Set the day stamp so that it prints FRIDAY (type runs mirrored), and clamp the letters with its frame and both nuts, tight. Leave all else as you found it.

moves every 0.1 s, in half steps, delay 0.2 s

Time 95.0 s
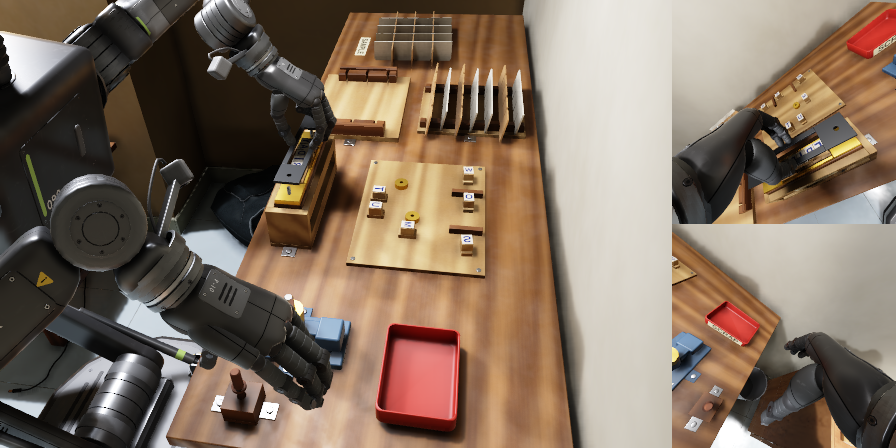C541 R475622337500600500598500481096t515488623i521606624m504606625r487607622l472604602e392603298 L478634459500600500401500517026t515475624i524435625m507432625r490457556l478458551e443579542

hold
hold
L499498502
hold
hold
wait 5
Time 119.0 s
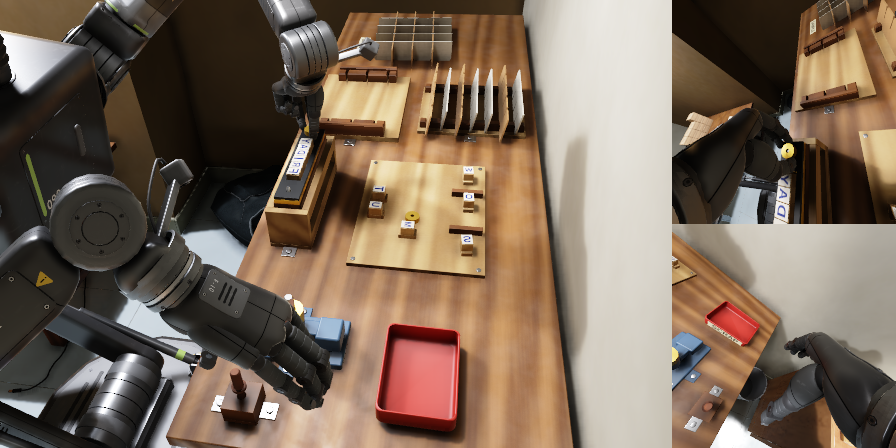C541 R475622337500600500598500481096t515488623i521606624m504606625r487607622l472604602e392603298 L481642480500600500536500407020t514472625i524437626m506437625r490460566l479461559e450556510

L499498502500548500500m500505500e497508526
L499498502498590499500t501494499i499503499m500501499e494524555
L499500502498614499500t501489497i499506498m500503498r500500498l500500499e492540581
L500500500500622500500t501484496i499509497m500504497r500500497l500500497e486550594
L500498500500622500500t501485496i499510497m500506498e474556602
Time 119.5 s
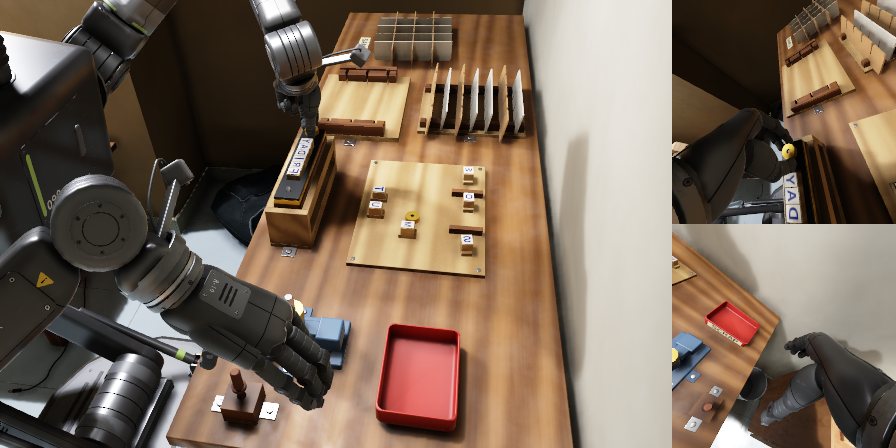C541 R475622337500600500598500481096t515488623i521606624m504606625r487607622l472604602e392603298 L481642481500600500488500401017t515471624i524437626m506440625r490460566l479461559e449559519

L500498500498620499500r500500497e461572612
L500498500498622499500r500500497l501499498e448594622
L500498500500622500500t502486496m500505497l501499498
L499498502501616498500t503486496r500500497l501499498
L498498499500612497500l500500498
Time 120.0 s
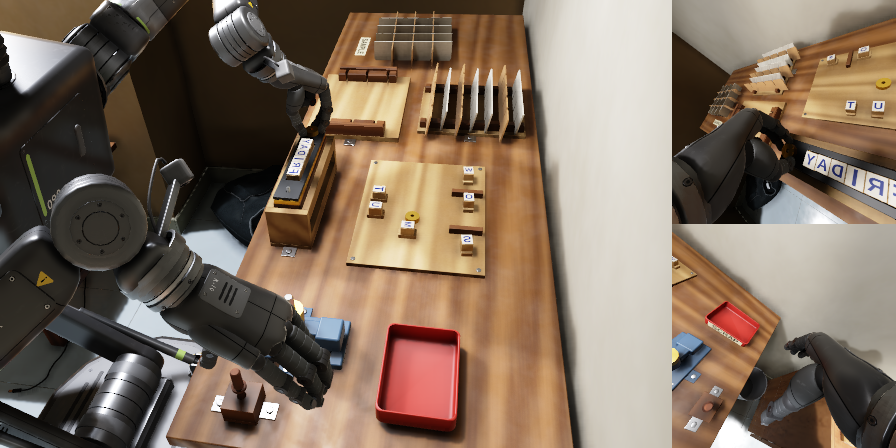C541 R475622338500600500598500481096t515488623i521606624m504606625r487607622l472604602e392603298 L481642481499600500412499452016t514470624i524438626m506440625r490460561l479460556e442573541

L498498499498604499500m500505498r500499497l500500498
L498498499500598500500
L497498497500594500500r500499498l500499498
L497498497500594500500
L496498499498594499500
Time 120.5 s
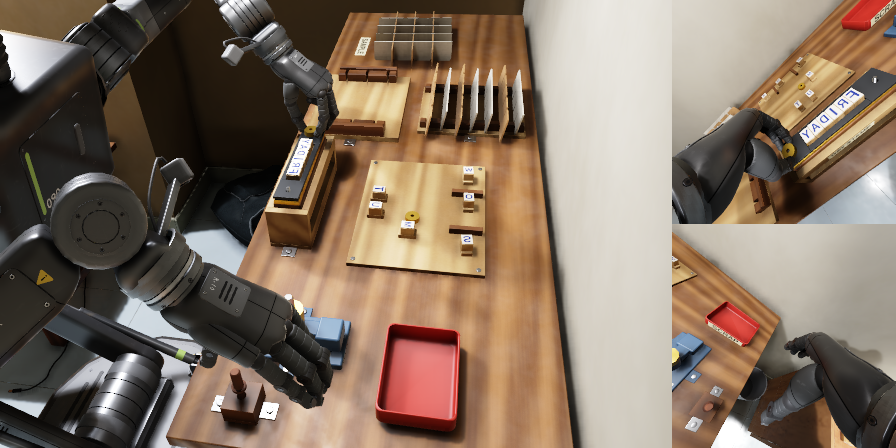C541 R475622338500600500598500481096t515488623i521606624m504606625r487607622l472604602e392602298 L481642481499600500409499541016t515470624i524438626m506440624r490459558l479459553e423594560

L496498499498596499500r500499499
L496498499501598498500e529500490
L496498499501600498500e548504482
L494498501500608500500r499499499
L494498501499610502500t502490498i498508498m500504499r500499499
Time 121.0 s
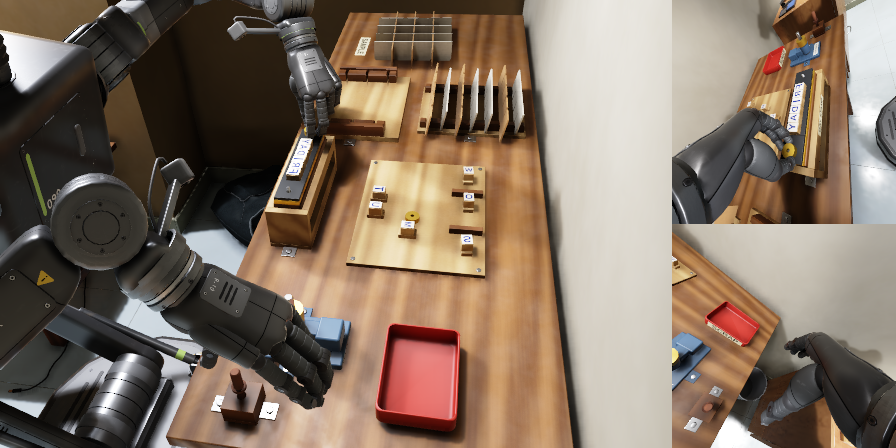C541 R475622337500600500598500481096t515488623i521606624m504606625r487607622l472604602e392603298 L481642480500600500477500597016t515470624i524438626m506440625r490458556l478459551e425598560

L494496501500576500500t501497499i499503499m500501499r500499500
L494498501500534500500t500501500i500499500m500499500r500501500
Lt500501500
L496498502t500501500i500498500m500498500
Lt500502500i500498500m500497500
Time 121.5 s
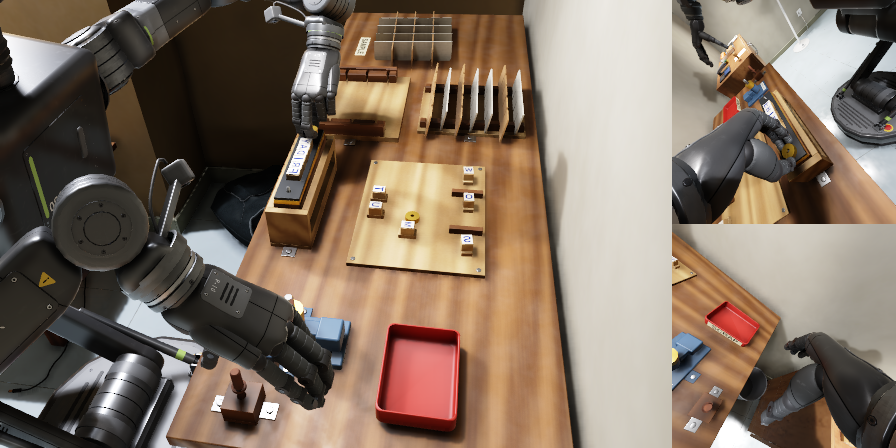C541 R475622338500600500598500481096t515488623i521606624m504606625r487607622l472604602e392603298 L481642480500600499530501596019t514471624i524436626m506439625r490458556l478458551e435596554

Lt500502500i500497500
Lm500498500
L498498499501474498500t501500500m500498500
L498496499501430498500
L499496502500400500500t500499500
L497496503498394499500
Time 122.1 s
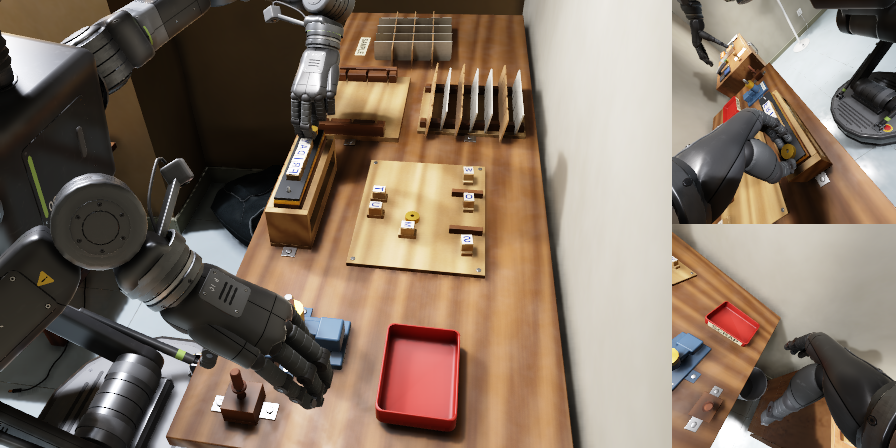C541 R475622338500600500598500481096t515488623i521606624m504606625r487607622l472604602e392603298 L481642480500600500524500597024t514473624i524433626m506436625r490459556l478458551e434597555

L499498502500398500500i500499500m500499500r500500502l500501501e451510522
L498498499500402500500
L500496497500402500500l500500501
L498498499500404500500i500501500r500502503l500500502
L500496500498404499500t501500500i500501499r500501506l501501505
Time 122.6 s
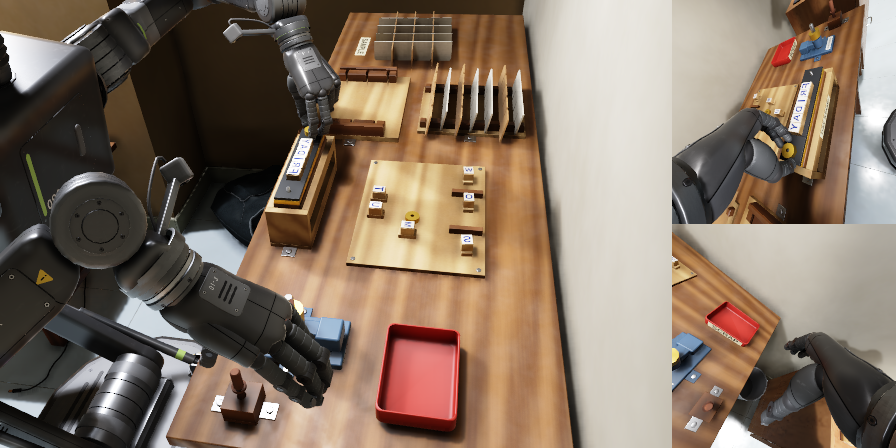C541 R475622338500600500598500481096t515488623i521606624m504606625r487607622l472604602e392602298 L481641481500600500442499581024t514473624i524432626m506434625r490459558l478459552e421600562

L500498500498404499500e543470475
L500498500500398500500r500500504l500500503
L500498500500394500500r500500502l500500502e583440441
L500498500502388501500r500500502
L500498500502382501500
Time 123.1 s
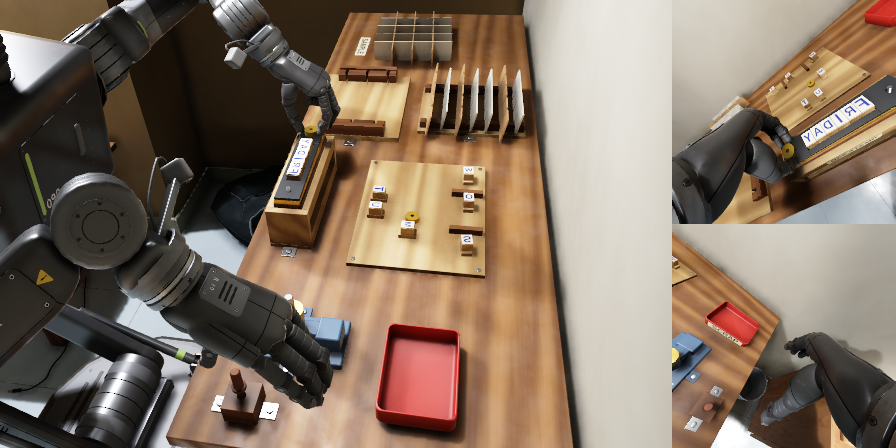C541 R475622338500600500598500481096t515488623i521606624m504606625r487607622l472604602e392602298 L481641481500600499400500502024t515473624i524433625m506434625r490460564l478460557e433592555

L498498499502380501500l500500501e591444404
L497500500502382501500e566424399
L497498503502380501500e545414400
L497496503502380501500l501501501e530424409
L497498500502400501500e521454432
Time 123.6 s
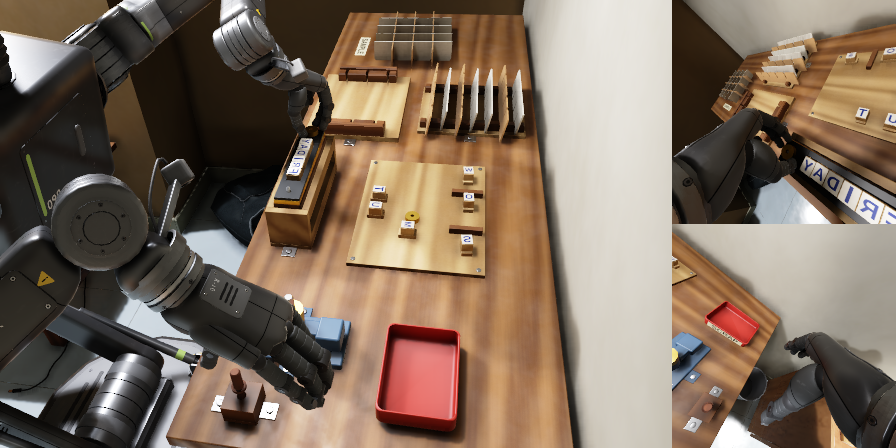C541 R475622337500600500598500481096t515488623i521606624m504606625r487607622l472604602e392602298 L481642480500600499445499417024t515473624i524433625m506434625r490460566l478460559e451575532

L499498502500426500500
L499500502500442500500e508484471
L496502502500448503500e495452452
L497500500499452502500t500499500i499504500m500504501e480418430
L499498502500460500500e475422429
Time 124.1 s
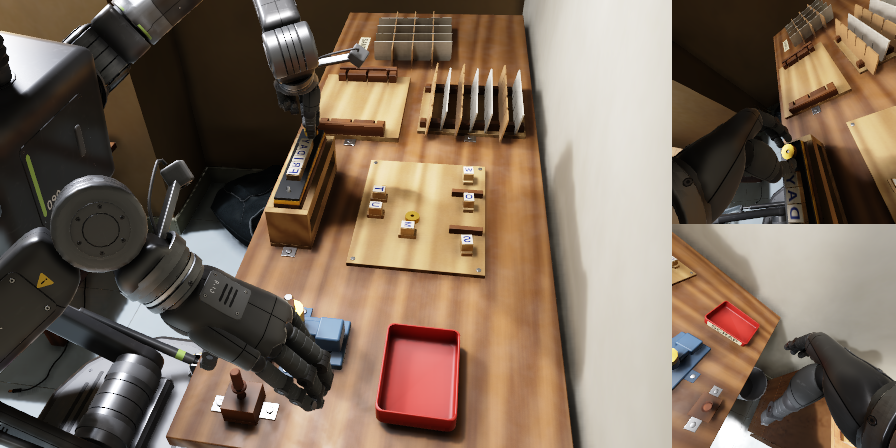C541 R475622337500600500598500481096t515488623i521606624m504606625r487607622l472604602e392603298 L481642481500600500515500401024t515473624i524433625m506434625r490460566l479461560e454566519

L500498503500474497500i500504500m500504500e481448447
Li500504500m500506500
L499498502499524502500i500499500m500501500e498504512
L499500502499570502500t501494498i499502499m500503498l500500499e502526548
L499500502500606500500t501488497i499504498m500504497r500500497l500500497e495532570
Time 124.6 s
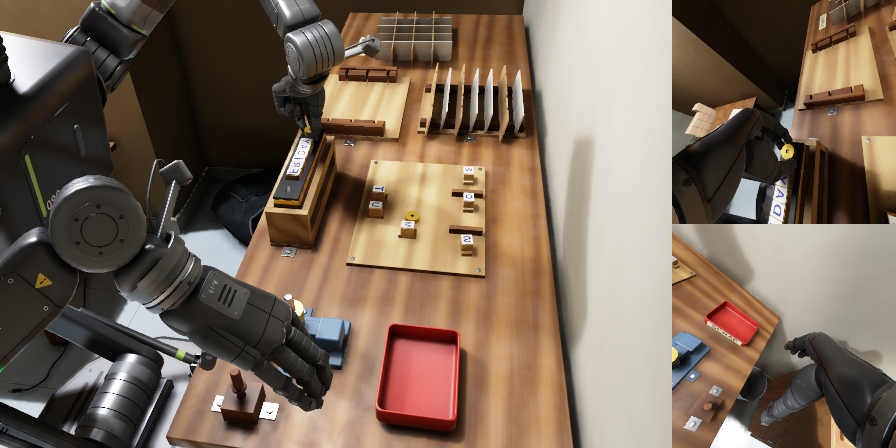C541 R475622337500600500598500481096t515488623i521606624m504606625r487607622l472604602e392603298 L481642481500600500538500407019t515473625i524437626m506439626r490460566l479461560e450555510

L500498503498618499500t500485496i499507498m500506497l501500497e485538583
L499498502498620499500r500500497e479554596
L499498502498624499500r500500497l501499497e466568612
L500498500498622499500e455582616
L500498500501622498500r500500497e439594620
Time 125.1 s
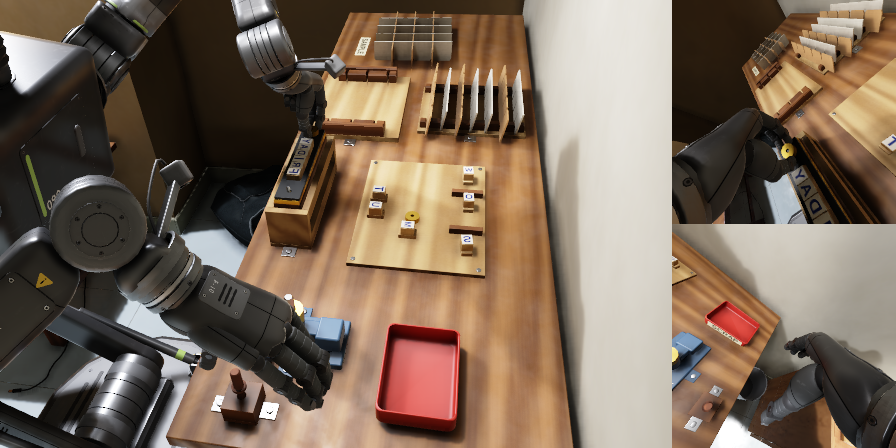C541 R475622337500600500598500481096t515488623i521606624m504606625r487607622l472604602e392603298 L481642480499600499448499414017t516470624i524437625m506439625r490460563l479461557e446567532

L499498502501618498500r500500497l500500498
L499498502501614498500t500490497i499505498l500500498
L497498500498606499500t500488496i499506498r500499497l500500498
L498498499498600499500l500499498e430568552
L498498499498598499500
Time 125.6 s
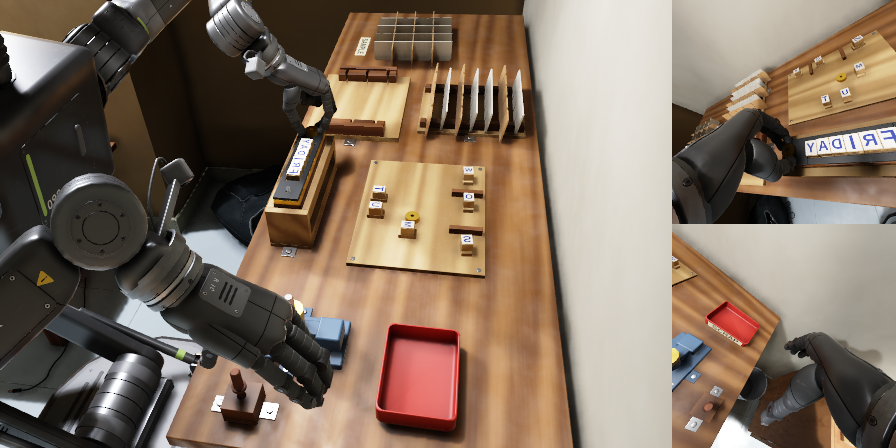C541 R475622338500600500598500481096t515488623i521606624m504606625r487607622l472604602e392603298 L481642481499600500400499500017t515470624i524437625m506439625r490460559l479460553e428589557

L498496499500594500500t500489497r499499499
L497496500500594500500t500488497l500499499
L497498500500594500500r500498499
L497498500500598497500e519506495
L497496500500598497500r500498499e537504486
